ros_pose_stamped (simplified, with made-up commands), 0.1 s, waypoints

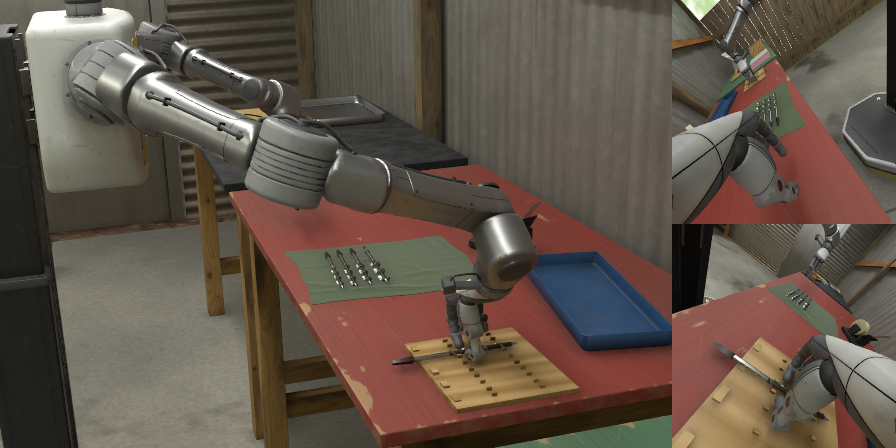R 572 -441 11, 0 0 -100, -1 100 0, 12, tips 16 31 122, 18 71 123, 7 47 80, -11 44 71. L 453 278 78, 0 0 -100, -11 99 0, 26, tips 14 -22 134, 17 -80 135, 7 -47 80, -10 -43 72. Base. Camera 49 -1749 680, 23 92 -31, 97 -25 -4
right_pose: {position: {x: 0.5719, y: -0.4411, z: 0.0114}, orientation: {x: 0.005, y: -1.000, z: -0.001, w: 0.002}}
right_gripper: {position: 0.0115}
right_thumb: {thumb_x: 0.0165, thumb_y: 0.0311, thumb_z: 0.1224}
right_index: {index_x: 0.0182, index_y: 0.0707, index_z: 0.1232}
right_middle: {middle_x: 0.0066, middle_y: 0.0471, middle_z: 0.0796}
right_ring: {ring_x: -0.0107, ring_y: 0.0437, ring_z: 0.0710}
left_pose: {position: {x: 0.4527, y: 0.2777, z: 0.0782}, orientation: {x: 0.055, y: -0.999, z: -0.001, w: 0.002}}
left_gripper: {position: 0.0259}
left_thumb: {thumb_x: 0.0138, thumb_y: -0.0216, thumb_z: 0.1340}
left_index: {index_x: 0.0167, index_y: -0.0802, index_z: 0.1351}
left_middle: {middle_x: 0.0066, middle_y: -0.0472, middle_z: 0.0805}
left_ring: {ring_x: -0.0104, ring_y: -0.0434, ring_z: 0.0716}
base: {forward: 0.0000, left: 0.0000, turn_left: 0.000}

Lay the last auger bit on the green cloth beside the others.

right_pose: {position: {x: 0.5720, y: -0.4413, z: 0.0106}, orientation: {x: 0.006, y: -1.000, z: -0.001, w: 0.002}}
right_gripper: {position: 0.0050}
right_thumb: {thumb_x: 0.0174, thumb_y: 0.0360, thumb_z: 0.1224}
right_index: {index_x: 0.0183, index_y: 0.0669, index_z: 0.1242}
right_middle: {middle_x: 0.0063, middle_y: 0.0476, middle_z: 0.0792}
right_ring: {ring_x: -0.0108, ring_y: 0.0433, ring_z: 0.0703}
left_pose: {position: {x: 0.4529, y: 0.2778, z: 0.0782}, orientation: {x: 0.054, y: -0.999, z: 0.000, w: 0.002}}
left_gripper: {position: 0.0260}
left_thumb: {thumb_x: 0.0135, thumb_y: -0.0217, thumb_z: 0.1340}
left_index: {index_x: 0.0166, index_y: -0.0802, index_z: 0.1351}
left_middle: {middle_x: 0.0065, middle_y: -0.0476, middle_z: 0.0801}
left_ring: {ring_x: -0.0103, ring_y: -0.0434, ring_z: 0.0716}
base: {forward: 0.0001, left: -0.0001, turn_left: 0.000}
